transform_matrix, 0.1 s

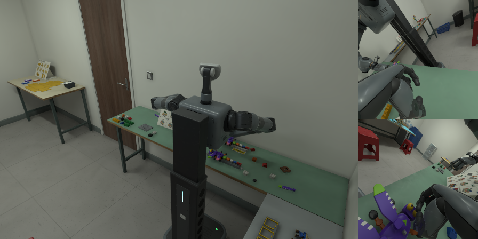R 357 96 840, -1 1 -100, -22 98 1, 0, tips 17 35 105, 24 48 106, 6 44 71, -13 40 63. L 393 519 925, -1 -1 -100, 58 81 -2, 13, tips 17 -26 108, 26 -67 109, 6 -44 75, -13 -41 67. Base. Camera -986 -602 1889, 70 54 -46, 61 -79 0
right matrix: -0.976 -0.219 -0.014 0.357 -0.219 0.976 0.008 0.096 0.012 0.010 -1.000 0.840; gripper: 0.000; thumb: 0.017 0.035 0.105; index: 0.024 0.048 0.106; middle: 0.006 0.044 0.071; ring: -0.013 0.040 0.063
left matrix: -0.812 0.583 -0.012 0.393 0.583 0.812 -0.013 0.519 0.002 -0.017 -1.000 0.925; gripper: 0.013; thumb: 0.017 -0.026 0.108; index: 0.026 -0.067 0.109; middle: 0.006 -0.044 0.075; ring: -0.013 -0.041 0.067
base: 0.000 0.000 0.000

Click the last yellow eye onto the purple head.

right matrix: -0.975 -0.223 -0.017 0.355 -0.223 0.975 -0.002 0.094 0.017 0.002 -1.000 0.823; thumb: 0.018 0.044 0.104; index: 0.023 0.043 0.104; middle: 0.006 0.044 0.069; ring: -0.013 0.042 0.060
left matrix: -0.812 0.583 -0.014 0.395 0.583 0.812 -0.015 0.520 0.003 -0.020 -1.000 0.924; thumb: 0.017 -0.025 0.108; middle: 0.006 -0.044 0.074
